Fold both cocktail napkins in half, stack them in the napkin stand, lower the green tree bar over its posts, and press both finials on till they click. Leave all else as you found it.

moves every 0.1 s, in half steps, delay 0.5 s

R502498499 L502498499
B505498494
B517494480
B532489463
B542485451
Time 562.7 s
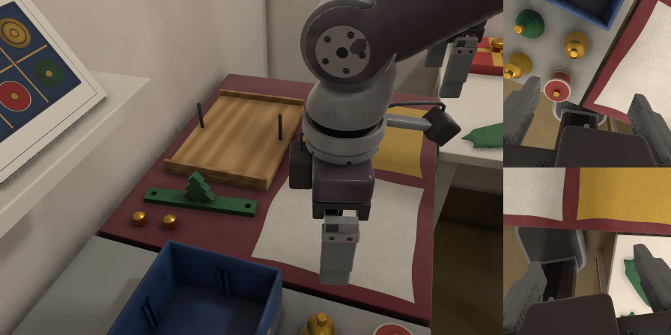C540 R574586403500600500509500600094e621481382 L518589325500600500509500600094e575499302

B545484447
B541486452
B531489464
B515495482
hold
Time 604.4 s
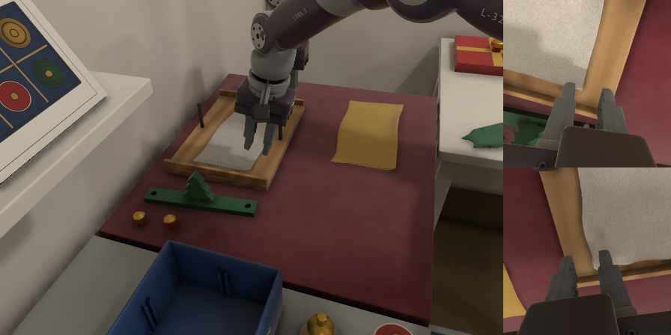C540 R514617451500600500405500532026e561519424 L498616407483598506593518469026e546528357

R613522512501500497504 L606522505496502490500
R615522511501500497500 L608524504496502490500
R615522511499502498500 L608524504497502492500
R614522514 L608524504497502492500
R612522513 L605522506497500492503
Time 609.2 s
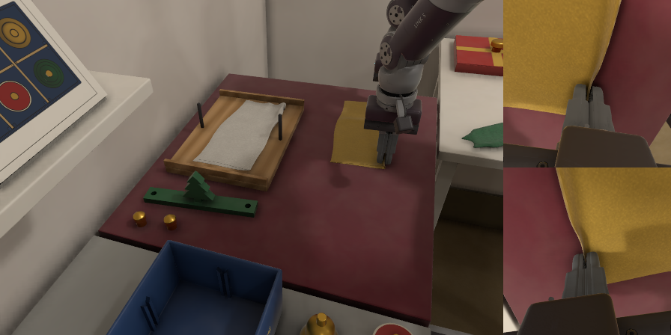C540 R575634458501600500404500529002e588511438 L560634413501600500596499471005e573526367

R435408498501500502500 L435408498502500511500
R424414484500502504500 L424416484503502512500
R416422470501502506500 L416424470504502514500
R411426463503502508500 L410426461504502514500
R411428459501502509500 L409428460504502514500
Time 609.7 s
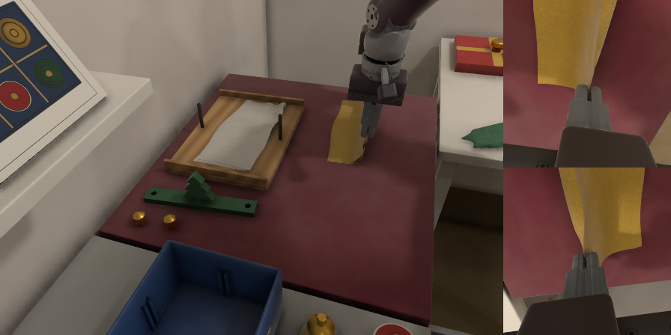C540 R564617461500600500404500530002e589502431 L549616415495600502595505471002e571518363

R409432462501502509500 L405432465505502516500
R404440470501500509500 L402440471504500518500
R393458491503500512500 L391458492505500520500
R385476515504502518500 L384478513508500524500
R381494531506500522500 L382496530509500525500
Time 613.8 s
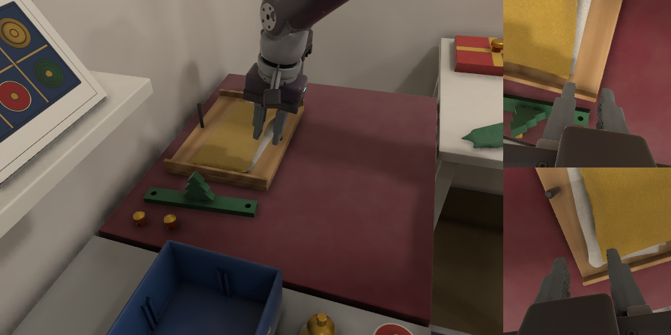C540 R512610444495600499413496550041e565511419 L503609402484599506594517469026e550517352

R449500398492564514500 L518492376496500493504
R447506403491556512500 L516492377496498493500
R444514410493546511500 L514492378496498493504
R442520418495538510500 L516494377496500493500
R442522425495534510503 L515494380496500493500
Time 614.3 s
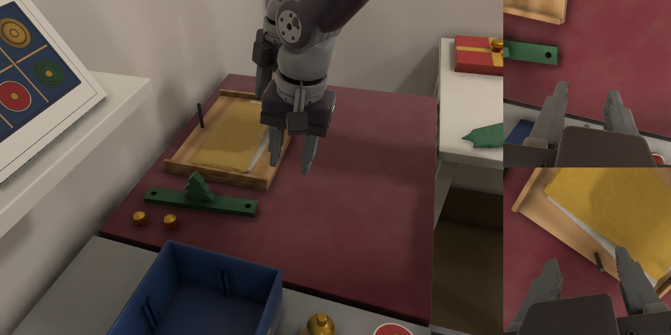C540 R503604418482598499457493590058e566504405 L511604372491600504595510469040e554500335

R448522436495528508500 L516494396
R460518450497522507500 L512494417495500496500
R480510472498512504500 L508496453
R494502490 L504498483497500499503
hold
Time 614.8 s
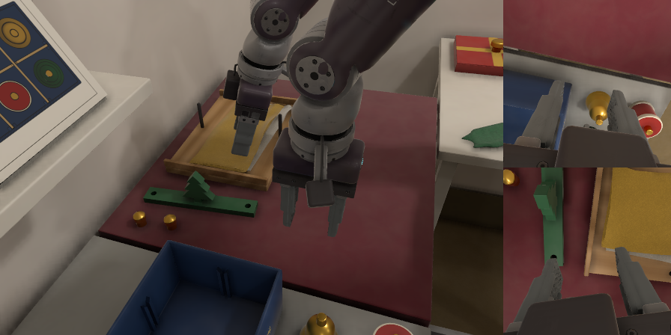C540 R489607393473596505506497600058e559509390 L515602339497600502595504469048e557492318

hold
hold
hold
hold
hold
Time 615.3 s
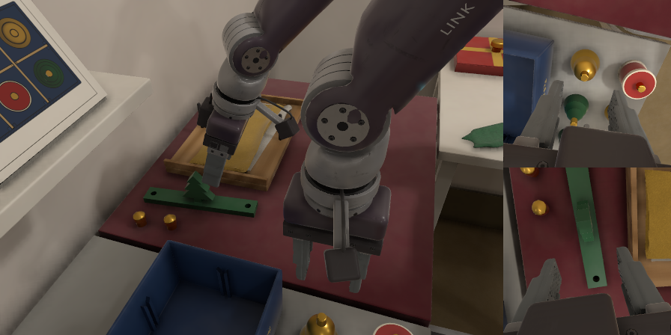C540 R480611382470595507522500597061e554516383 L518601322500600501595501469051e559489309

R502498503 L502498503
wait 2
R503498501
hold
R501502502
R487514506
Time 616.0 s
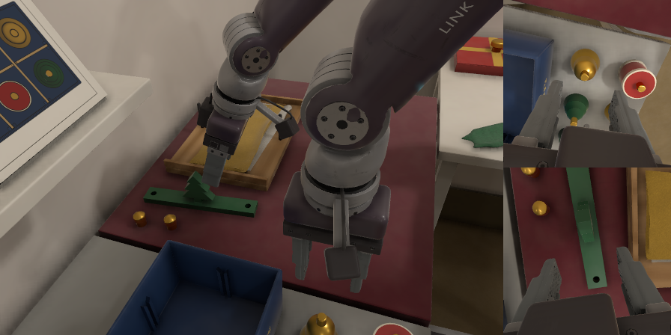C540 R480611382470595507522500598061e554516384 L518601322500600500595501470051e559489310

R473528510
R464540510
R462544511498502501490
R469540510
R481536507501500502489
R486534504
R490530504
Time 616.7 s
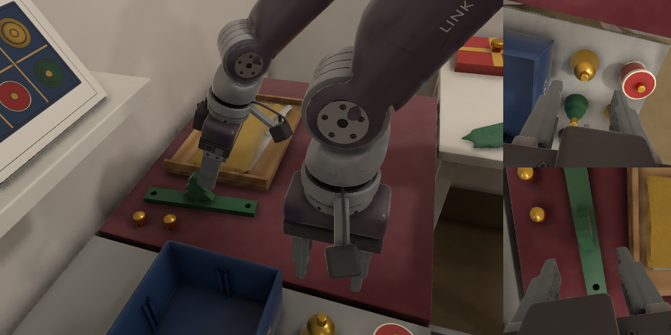C540 R477615383470595507522500598061e552521384 L518601322499600500595501469051e559489310

R495518503
hold
hold
hold
hold
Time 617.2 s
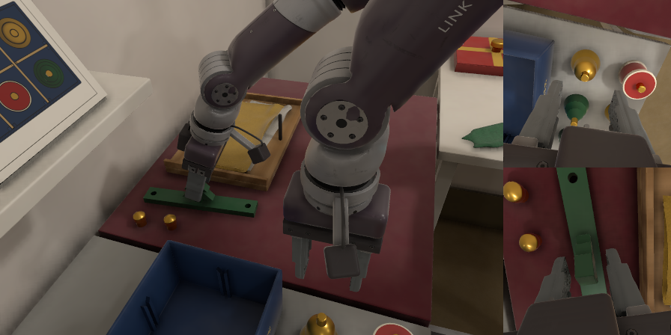C540 R469626385470595507523500597040e545534385 L518601322499600500595501469051e559489310

R502498499500500500460
hold
hold
hold
hold
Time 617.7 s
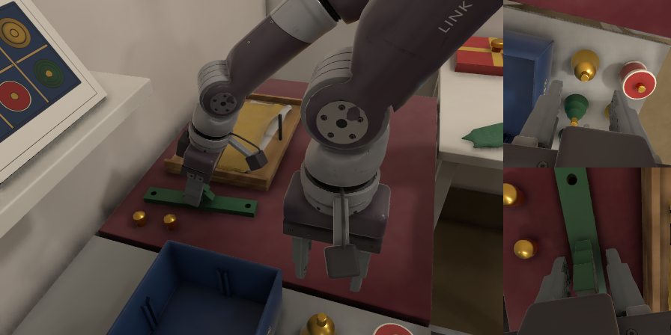C540 R468629385470595507523500597040e545537385 L518601322500600500595501469051e559489310

hold
R504470502
R504440507
R511418521
R518412541500502500500
R526414561500504500500
R532426579499504498500
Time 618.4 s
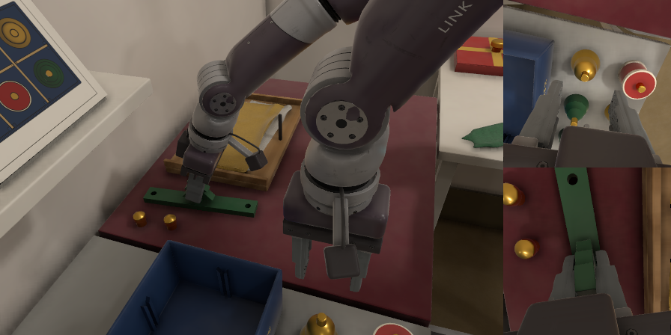C540 R468629385470595507523500597020e545537385 L518601322500600500595501469051e559489310

R538454592499506498500
R541478604502506499500
R543492607502506499500
R541496604500506500500
R537502590500506500500
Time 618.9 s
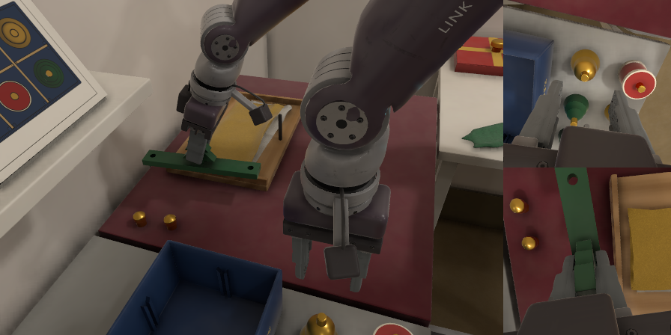C540 R472607396469595507524500597020e552518392 L518601322500600500595500469051e559489310

R531506573
R523510556502504499500
R519512542
R512506523
R505500509
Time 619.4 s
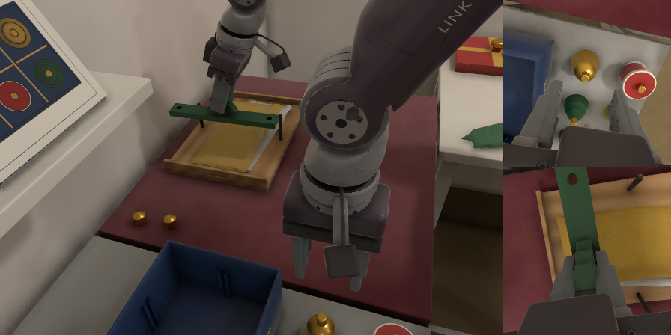C540 R482603423470595508529501596020e558513406 L518601322500600500595500469051e559489310

R503498501
hold
hold
hold
R501498497
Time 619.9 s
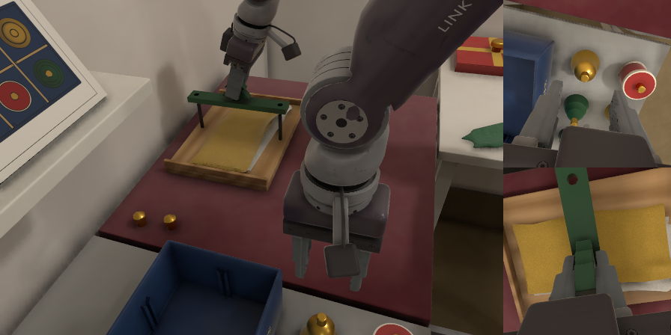C540 R486605435470595509531501595020e559513411 L518601322500600500595501469051e559489310

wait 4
R501502502500502500500
R499504503
R501504502
R503504501
R502504499
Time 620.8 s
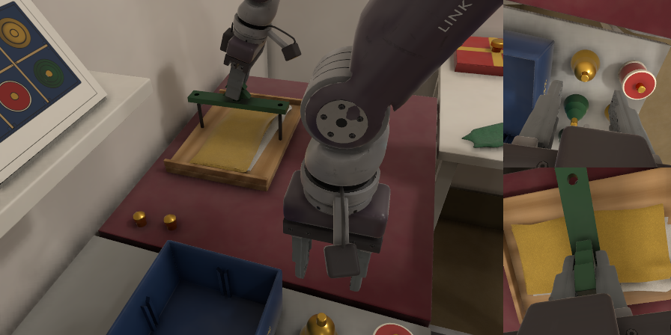C540 R486606435470595510531500595020e559514411 L518601322500600500595501469051e559489310

R502504499
R502504499
R502504499
R502504499
R502506499
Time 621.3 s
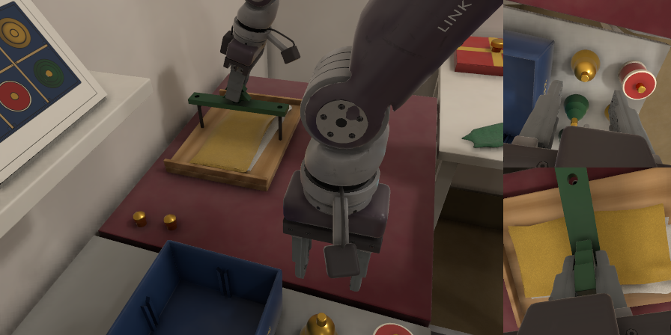C540 R486607436471595510532500595020e558515411 L518601322500600500595501469051e559489310

R502506499
hold
hold
hold
R502520499
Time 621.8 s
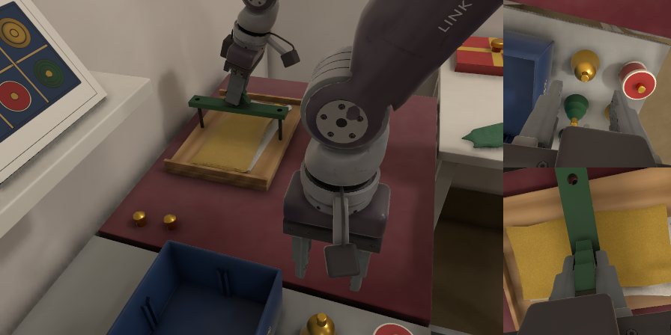C540 R485609436471595510532500595020e558516412 L518601322500600500595501469051e559489310

R502542499
R503550501
R503546501
R502534499
R502522499
R503510498
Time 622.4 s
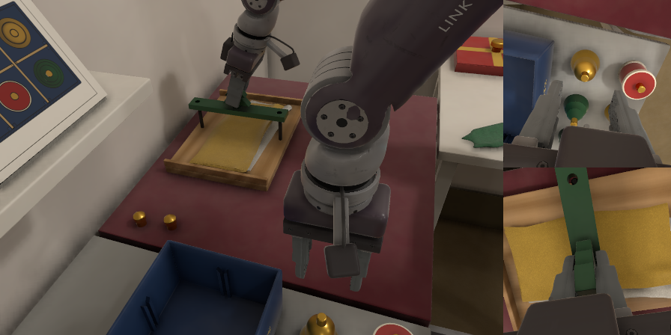C540 R485612435471595510532500595020e557517412 L518601322499600500595501469051e559489310

R503504498502500499520
R502498499
hold
hold
hold
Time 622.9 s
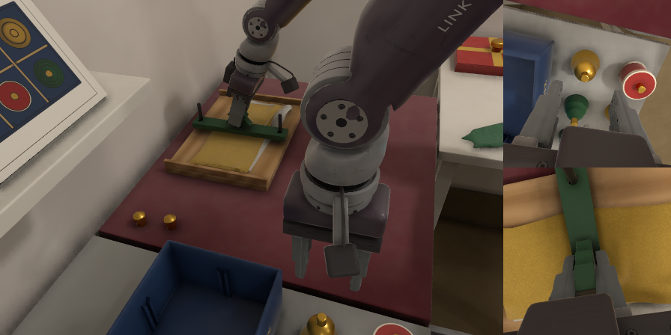C540 R485623436471595510532500595020e554524413 L518601322499600500595501469051e559489310

hold
R503470498500500500504
R504438495500500500510
R502418485499498503500
R493416466499494503500
R475444433501486502500
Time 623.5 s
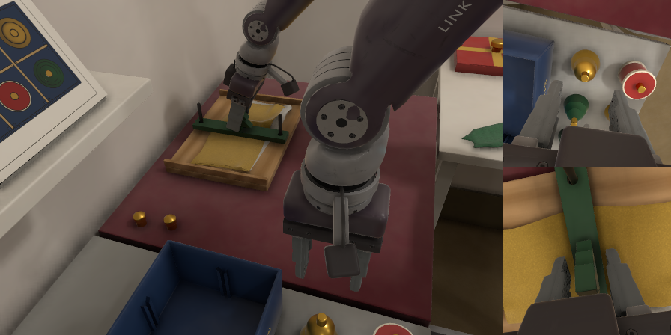C540 R486624435471595510532499595040e554525413 L518601322500600500595501469051e559489310

R461480402502480503500
R454500387500476504500
R453506383499476506500
R453510383500476507500
R455516385500476507500
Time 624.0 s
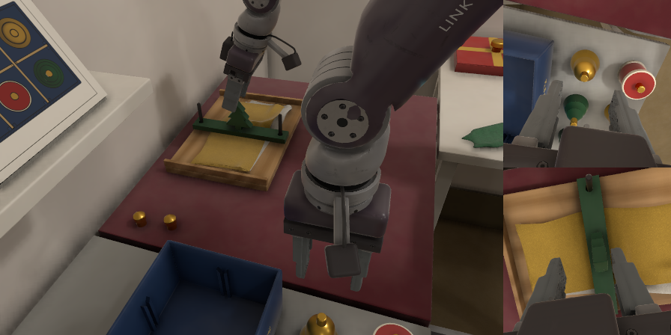C540 R484607430469595510529500596050e558515410 L518601322500600500595501469051e559489310

R456524391500478507500
R459534399500480507500
R465548413499484506500
R473558430498486504500
R480556444498488504500
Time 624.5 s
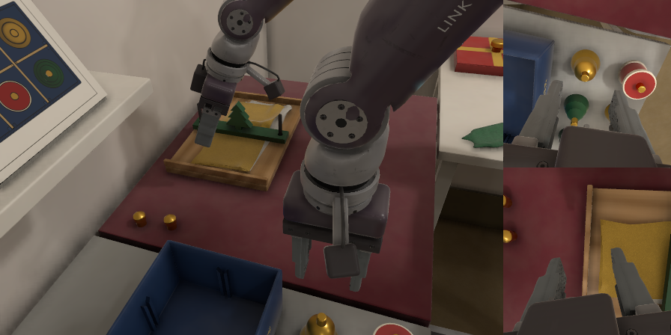C540 R471609396463593503505499600050e552519393 L518601322499600500595501469051e559489310

R485548457499492503500
R492528476
hold
hold
hold
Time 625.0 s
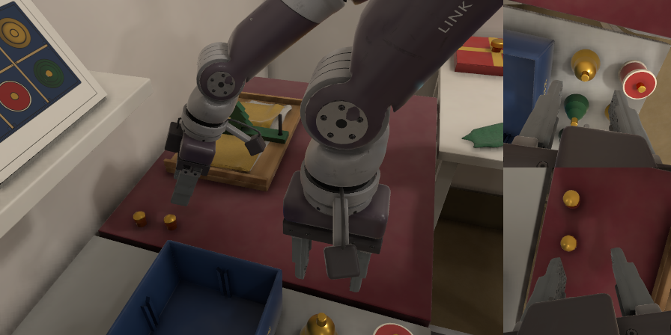C540 R463621376461592497492500600050e547531384 L518601322499600500595501469051e559489310

hold
hold
hold
R502498503
hold
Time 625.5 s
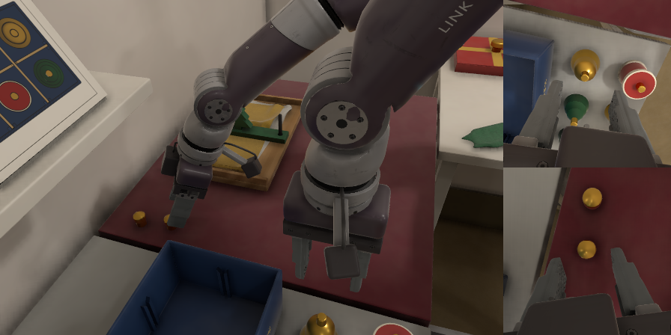C540 R462626371460591496490500599050e545538381 L518601322499600500595501469051e559489310

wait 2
R489512497
R478524495498498501492
R479528497
R486522500
R494512499
hold
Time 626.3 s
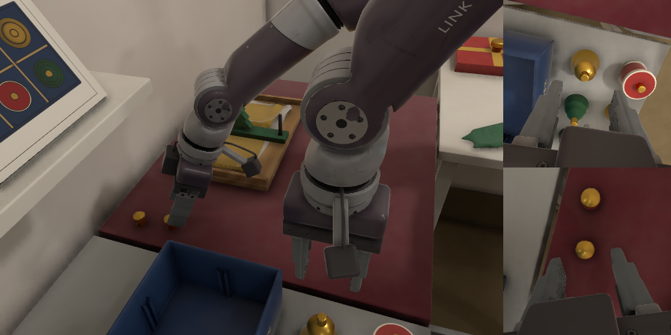C540 R461626372460591496490500599050e544540381 L518601322500600500595501469051e559489310

hold
hold
hold
R501498502500500500460
R503498501500500500460
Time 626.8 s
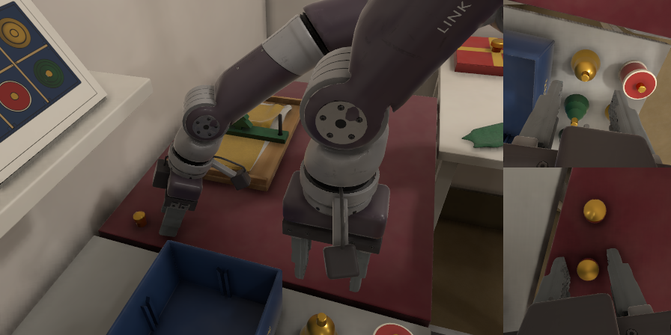C540 R457632371460591495489500599042e542548381 L518601322500600500595501469051e559489310

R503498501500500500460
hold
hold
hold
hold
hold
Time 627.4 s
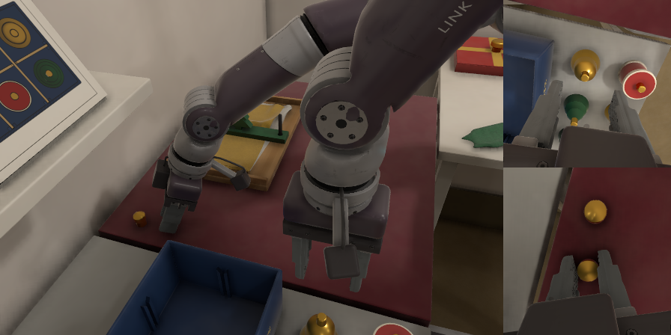C540 R457632371460591495489500599021e542549381 L518601322500600500595501469051e559489310

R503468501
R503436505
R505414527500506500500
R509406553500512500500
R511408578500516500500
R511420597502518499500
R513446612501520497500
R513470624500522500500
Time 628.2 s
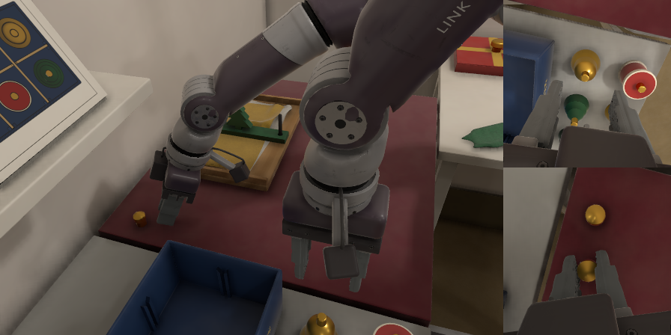C540 R457626371459591495489500599021e543543381 L518601322500600500595500469051e559489310

R513488628500522500500
R515496627502522499500
R515500623502520499500
R514502614500520500500
R510510592501520502500
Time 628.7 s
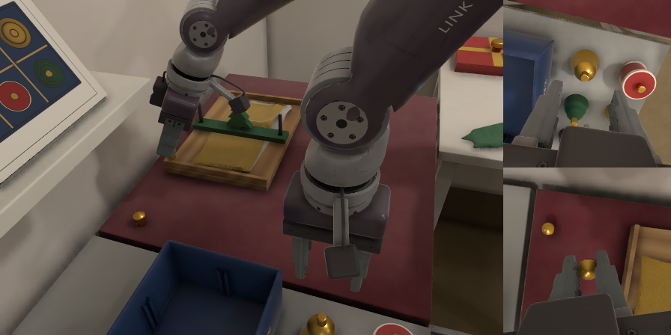C540 R458605393459591501503500600020e547527391 L518601322500600500595501469051e559489310

R507518573503518501500
R508522559503512501500
R507522550501508502500
R505512530
hold
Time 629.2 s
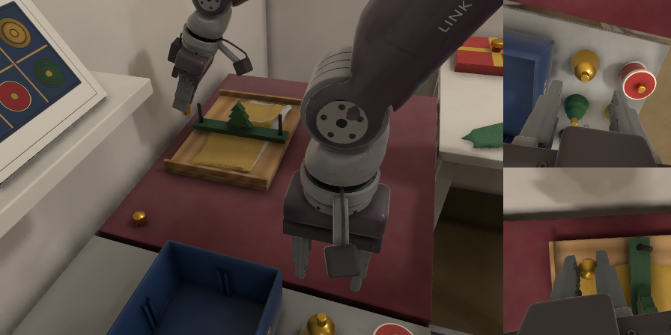C540 R461604426461592508523501597020e548529407 L518601322500600500595501469051e559489310

hold
hold
hold
hold
R503498498
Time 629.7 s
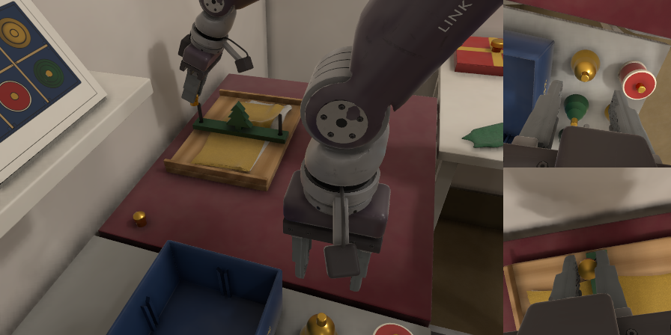C540 R462610441461591513533500595020e548536414 L518601322499600500595501469051e559489309

hold
hold
hold
R503492501
R507488503
R511492507
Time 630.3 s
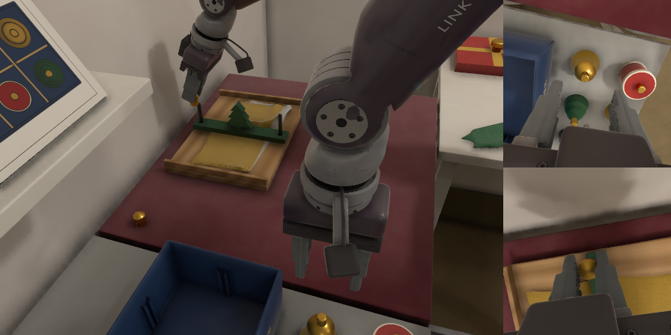C540 R462610441461591513533500595020e548536414 L518601322500600500595501469051e559489310

R512496509
R510498505
R506498501
hold
hold
hold
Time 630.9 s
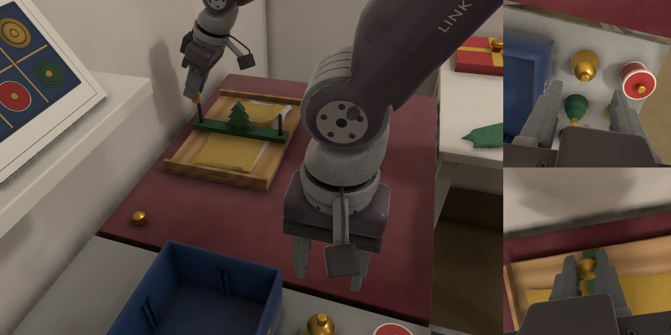C540 R463609442461591513533500595020e548534414 L518601322500600500595501469051e559489310

R502500499
R503502501
R503504501
R503504498
R503504498
R502504499
R502504499
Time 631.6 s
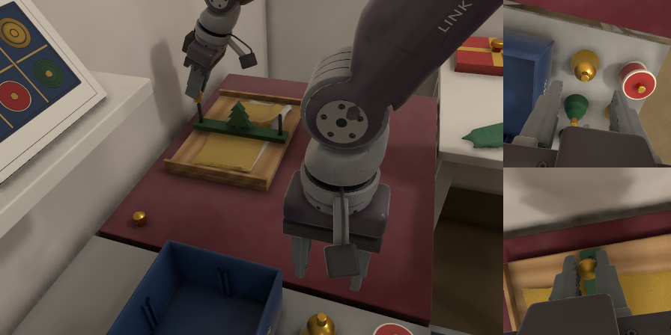C540 R463609443461591513533500595020e549534414 L518601322500600500595501469051e559489310

R502504499
R502504499
R502506499
hold
hold
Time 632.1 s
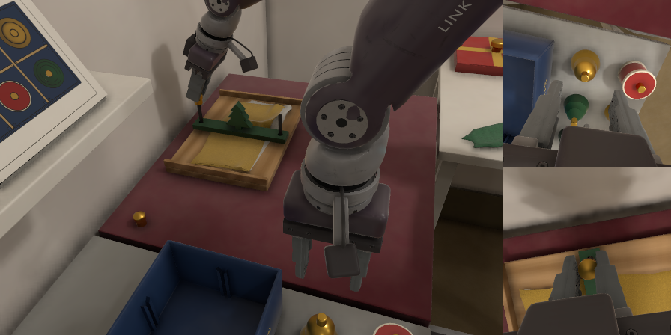C540 R464611443461591513533500595020e549535415 L518601322500600500595501469051e559489310

hold
R503500498
R503504498
R502508499
R502510499
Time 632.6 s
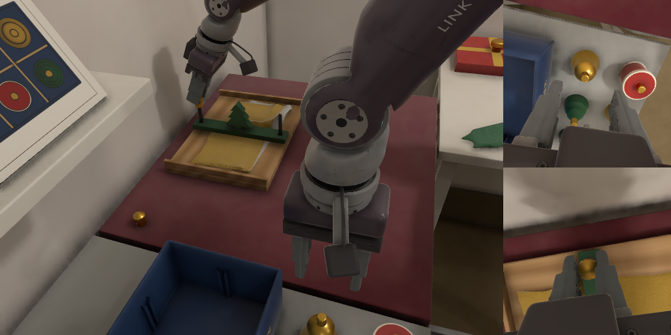C540 R464612443461591513533500595020e548536415 L518601322500600500595501469051e559489310

R503514498
R503520498
R503524498
R503528498
R502500499499500498500
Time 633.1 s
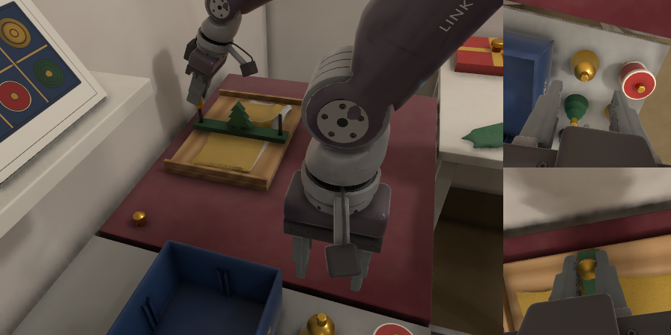C540 R464613443461591514533500595020e548536415 L518601322499600500595501469051e559489310

hold
hold
hold
hold
hold
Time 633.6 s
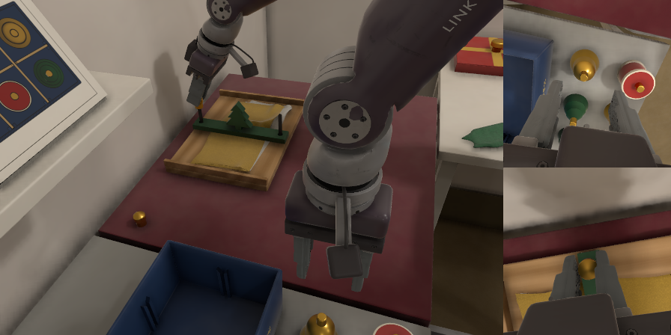C540 R464613443460590514533500595020e548537415 L518601322499600500595501469051e559489310

R503496498499500498500
R503494498
hold
hold
R503494498500500500516
hold
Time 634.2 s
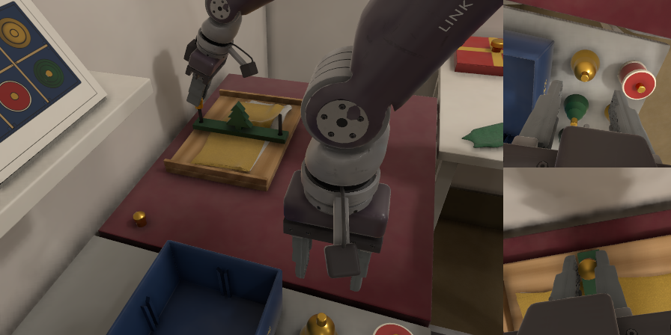C540 R464613443461591514533500595020e548536415 L518601322499600500595501469051e559489310

hold
hold
R502494499500500500508
R506472499
R510448489501498502506
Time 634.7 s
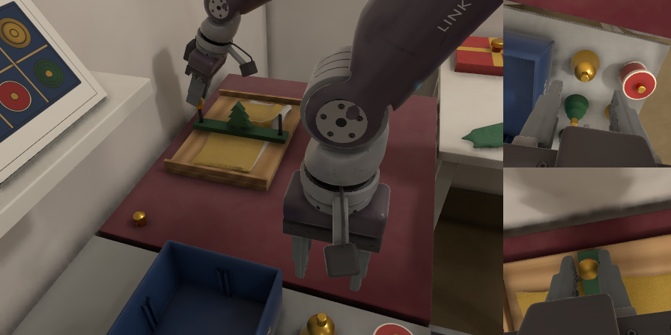C540 R463613443461591513533500595036e548536415 L518601322500600500595501469051e559489309

R502440461500494504500
R492450430500488507500
R481474404502484511500
R469494390503480512500
R466510385504478514500
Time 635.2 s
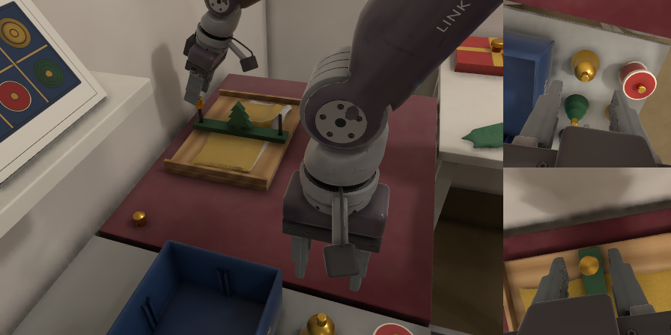C540 R464609443461591513532500595050e549534414 L518601322500600500595500469051e559489310

R469518385502478515500
R469524385502480515500
R468532388502480515500
R470538394502480515500
R475546403500482514500
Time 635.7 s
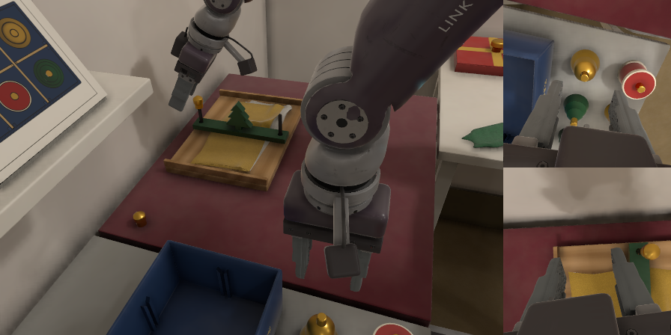C540 R460601420451587509519500598050e551523405 L518601322500600500595500469051e559489310

R479554417499486510500
R483560431500488507500
R485556446499490506500
R491546459498492504500
R497526476499496503500
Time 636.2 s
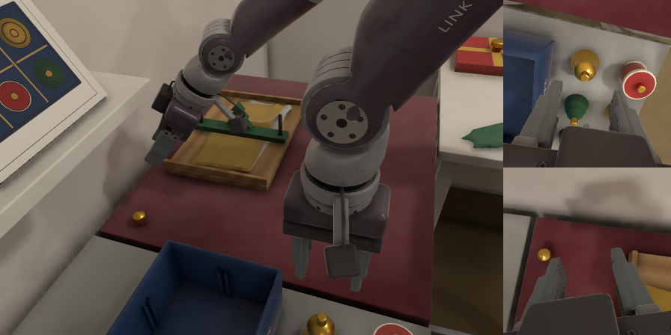C540 R452610389440580501500499600050e548528391 L518601322499600500595501469051e559489310

R500508493
hold
hold
hold
hold
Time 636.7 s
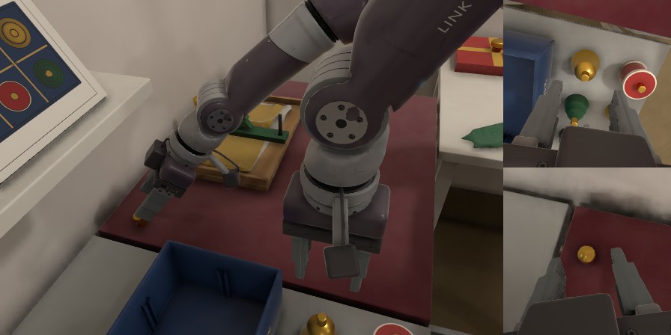C540 R448624374436577495491500600050e544543383 L518601322499600500595501469051e559489310

R501498502
R502498503
hold
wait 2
R488512500
R476526499500500500492
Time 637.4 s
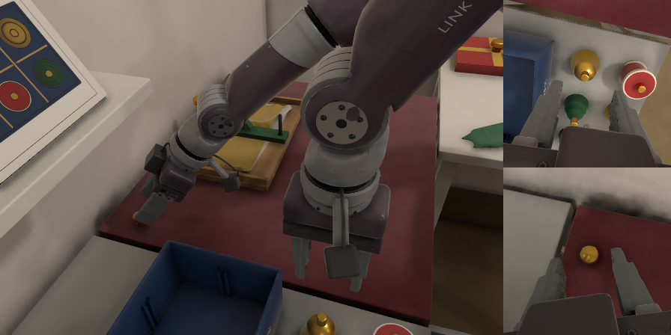C540 R448625373436576495491500600050e544544383 L518601322500600500595501469051e559489310

R478532499
R486526500
R494514499
R500502500
hold
hold
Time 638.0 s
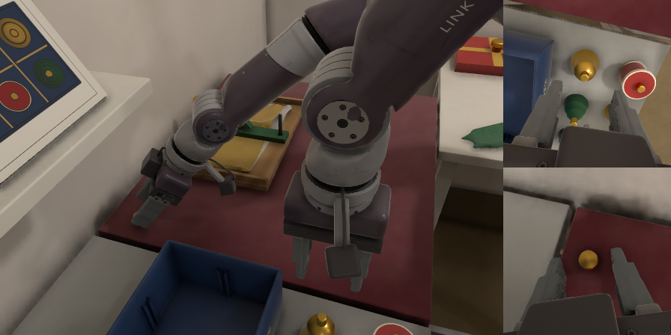C540 R445628373436577495491500600048e543550383 L518601322499600500595501469051e559489310

R503498501498500501460
R503498501498500501460
R503496501500500500476
hold
hold
